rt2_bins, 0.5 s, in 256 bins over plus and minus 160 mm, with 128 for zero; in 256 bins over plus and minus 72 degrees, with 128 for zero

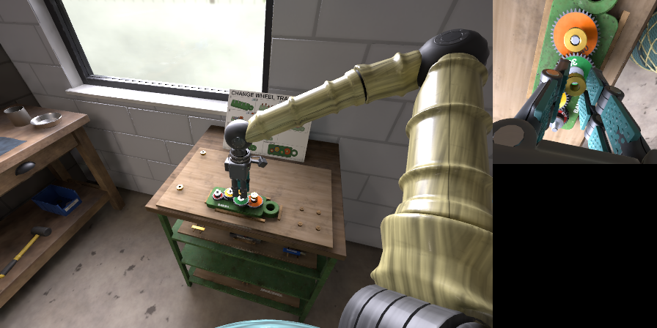R 602 -290 106, 0 0 -100, -73 68 -1, 22. Base. Head -29 40. Camera 124 -43 675, 67 -38 -64, -49 -87 0

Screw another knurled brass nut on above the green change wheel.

0 128 128 116 129 128 103 255 128 128 128 128 128
